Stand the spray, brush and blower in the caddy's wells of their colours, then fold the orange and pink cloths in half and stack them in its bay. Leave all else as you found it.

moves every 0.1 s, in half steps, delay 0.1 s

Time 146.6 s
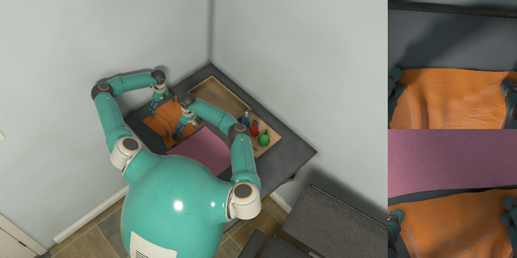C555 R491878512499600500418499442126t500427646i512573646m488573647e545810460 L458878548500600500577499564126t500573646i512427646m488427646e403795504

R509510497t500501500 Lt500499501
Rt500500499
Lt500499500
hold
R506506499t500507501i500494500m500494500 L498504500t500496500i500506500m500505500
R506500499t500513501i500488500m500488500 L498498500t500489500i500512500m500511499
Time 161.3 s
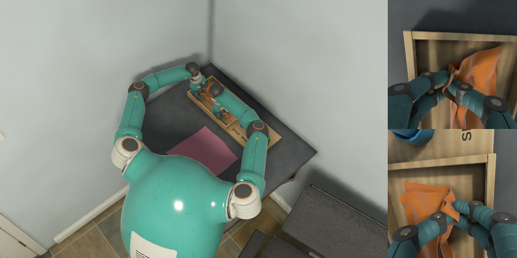C555 R536871532520596517425526440000t500497644i512509644m488508646e563804458 L510871565520597516575474561000t500501644i512489645m488492647e440801511

R500496500t500474503i500519503m500521502 L500496500t500528502i500482502m500479500
R500496500t500483501m500514501 L500496500t500518501i500488501m500485501
R498496500t500493500i500510500m500508500 L500496500i500493500
R498486500i500508500m500505500 L498486500i500495500
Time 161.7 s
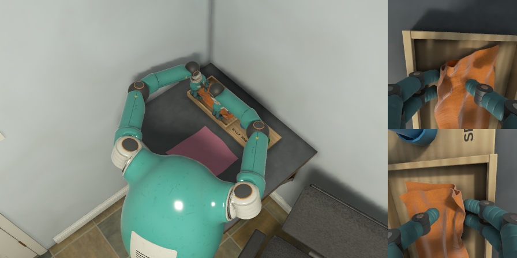C555 R537870532520596517425526440035t500472646i512524646m488525646e564804458 L510870565520597516575474561036t500528645i512475646m488475646e440801511

R498472500m500504500 L500470500m500497500
R500456500i500502500m500501500 L500454502i500500501m500499500
R500450498i500498500m500499500 L500450500t500499500
R500456500 L500456500i500502500m500501500
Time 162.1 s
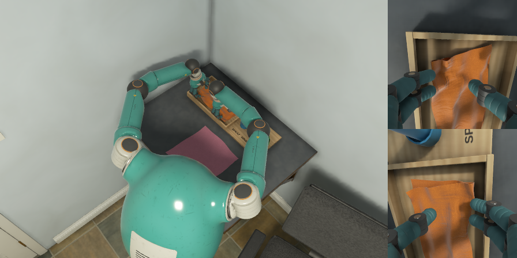C555 R536865532520597517425526440043t500470645i512531646m488530646e564801459 L510864565520597516575474561042t500530645i512470646m488471646e439798511

R502470500 L502468500
R500484500 L500484500
R500494500i500499500
hold
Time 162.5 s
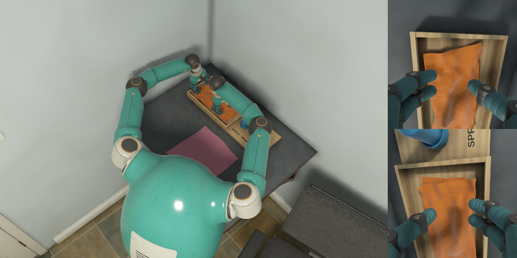C555 R536858532520596517425526440041t500470645i512529646m488528646e565797459 L510857565520597516575474561040t500529645i512472646m488472646e438794512

hold
R499482492t500494500i500506500m500506500 L499484494t500506500i500494500m500494500
R497468479 L495470483
R491474450498500502500 L489474454498500502500
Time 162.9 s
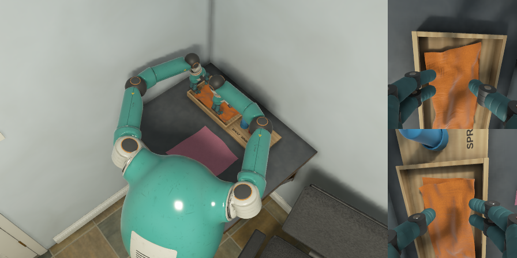C555 R536855531520596517425526440046t500468645i512531646m488531646e566796459 L510855564520597516575474561045t500531645i512470646m488469646e438794512

R484492419493500505500 L481492426495500505500m500498500e454478497
R481500398493500509500 L476502407495500507500
R480502392493500509500 L475502399493500509500
R481506388491500509500 L474506395490500511500
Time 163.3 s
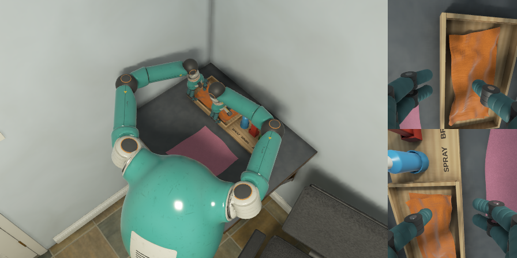C555 R533853513516598514424521439052t500465645i512534646m488534646e577795454 L506853548517598514576478561051t500535645i512467646m488466646e429789511

R481506388490500511500 L474504395490500511500
R481506388490500511500 L474504395491500509500
R479504387488500510500 L474506395491500509500
R479504387489500508500 L474506395490500511500e488488496
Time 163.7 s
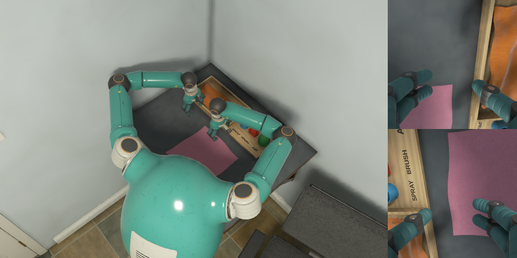C555 R529854489509599509423512438053t500465645i512534646m488534646e588798448 L500854525510599508577487562051t500535645i512466646m488466646e421787510

R481504390491500509500 L473504397490500511500
R483504398491500509500 L476502405493500509500
R483506410491500509500 L480506418493500509500
R486504433 L485504439
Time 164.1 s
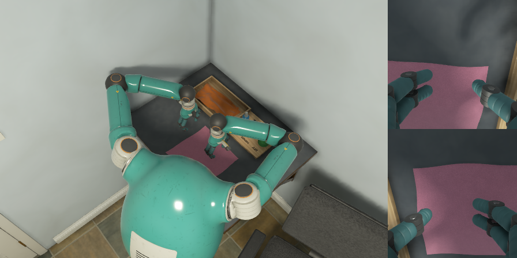C555 R525855466503600502422504437053t500465645i512534646m488534646e594801443 L494855504503600503578496563051t500535645i512466646m488466646e419785509

R491502454495500503500 L490502458495500503500
R495500477 L495500479
R499500494 L499500494
hold
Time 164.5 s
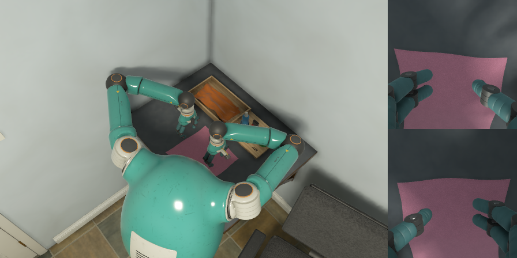C555 R523855458501600500422500437053t500465645i512534646m488534646e596803441 L492855496501600501578499563051t500535645i512466646m488466646e419786509

hold
hold
R500518498500502502500 L500518498498502502500
R500540498 L503538496
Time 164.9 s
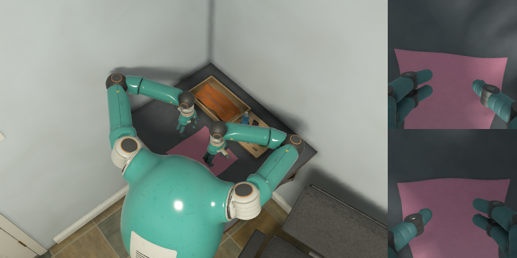C555 R523855458500600500422500437053t500465645i512534646m488534646e596803441 L492856496500600500578499563051t500535645i512466646m488466646e419786509

R502560498500502502500 L503560494498504502500
R501570496499502504500 L505570493498504502500e519534505
R501568496 L503568492
R500556498500502500500 L503556496500502502500
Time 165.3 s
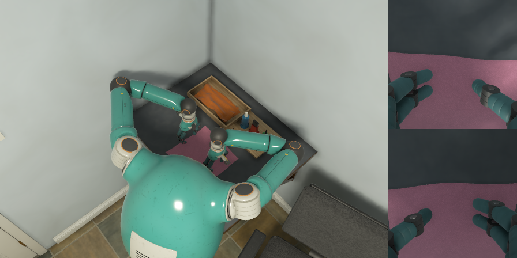C555 R523869457498600499421498438053t500465645i512534646m488534646e597811438 L493869495499600498579502561051t500535645i512466646m488466646e422792510

R500538500 L500540500
R500528500 L500528500
R500520500 L500520500
R498516500e500502498 L500516500
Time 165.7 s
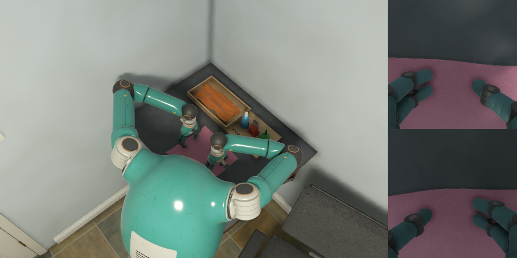C555 R523877457499600499421498439053t500465645i512534646m488534646e596817437 L493877494498600498580503560051t500535645i512466646m488466646e424797511

hold
R500504500
Lt500502501
hold
Rt500504500i500496500m500496500 Lt500497501i500504500m500504500
Rt500505500m500495500 Lt500496500i500505500m500505500
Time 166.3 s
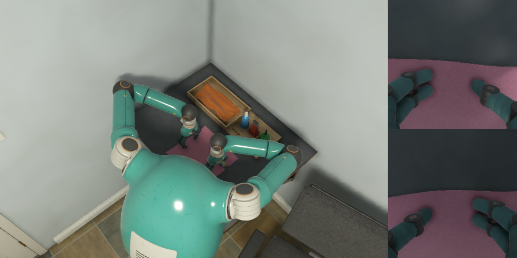C555 R523878457499600499421499439053t500465645i512534646m488534646e596817437 L493878495499600499580502560050t500534645i512466646m488466646e424798510

Ri500495500 L498504498
Rm500495500 Lt500495500i500505500m500505500
Rt500505500i500496500 Lt500499500i500505500m500505500
Ri500495500m500495500 Lt500500501i500505500m500505500
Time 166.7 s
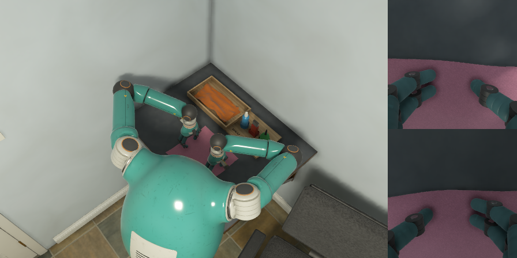C555 R523878457499600499421499439048t500466645i512531646m488530646e596817437 L494877495499600499580501561044t500532645i512471646m488472646e424798510

Rt500501500m500495500 Li500505500m500505500
R500504500498500502500i500495500m500495500 Li500505500m500505500
Rm500495500 Li500505500m500505500
R500504500i500495500m500495500 L498504500i500505500m500505500
Ri500495500m500495500 Li500505500m500505500
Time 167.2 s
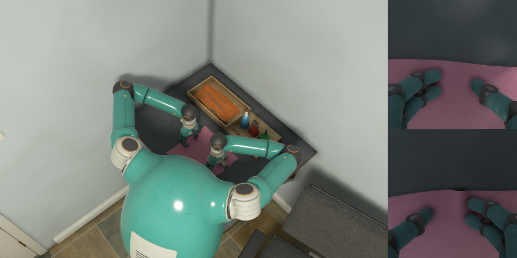C555 R523878457498600499421498439043t500466645i512528646m488524646e596817437 L493877495499600499580501561038t500533646i512478646m488479646e424798510

Ri500495500m500495500 Li500505500m500505500
Rt500501500i500495500m500495500 Li500505500m500505500
Ri500495500m500494500 Li500505500m500505500
Rt500501500i500494500 Li500505500m500505500
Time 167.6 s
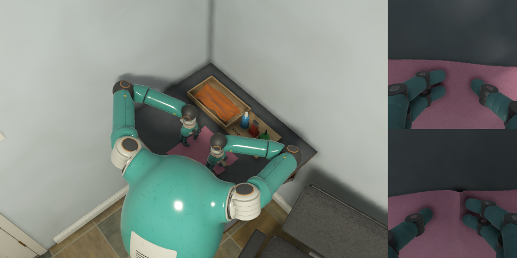C555 R523878457498600499421498439041t500465646i512524647m488521647e596817437 L493877495499600499580502560032t500533646i512484646m488484647e424798510

Ri500494500m500498500 Li500505500m500505500
Ri500494499m500499499 Li500505500m500505500
Ri500493499 Li500505500m500505500
Rt500503500i500496499m500496499 Li500505500m500505500
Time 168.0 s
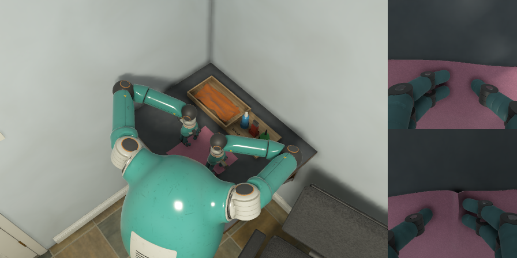C555 R523878457498600499421497439039t500465646i512521647m488520647e596817436 L493877495499600499580502560026t500533646i512489647m488490647e424798510

Rt500511498i500491497m500491497 Li500505500m500505500
Rt500519495i500485495m500485495 Li500505500m500505500
Rt500523493i500483494m500484494 Li500505500m500505500
Rt500517495i500487496m500487496 Lt500499500i500503500m500502500
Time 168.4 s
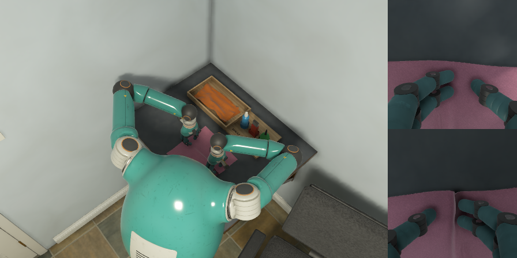C555 R523878457498600499421498439021t500474644i512513645m488511644e596817436 L493877495499600499580502560021t500533646i512494647m488496647e424798510

Rt500511497i500490497m500490498 Lt500491498i500506497m500505497
Rt500507499i500492498m500492499 Lt500482495i500512494m500510494
Rt500507498i500493498m500492498 Lt500475492i500516491m500515492
Rt500508497i500492498m500492497 Li500513494m500512494
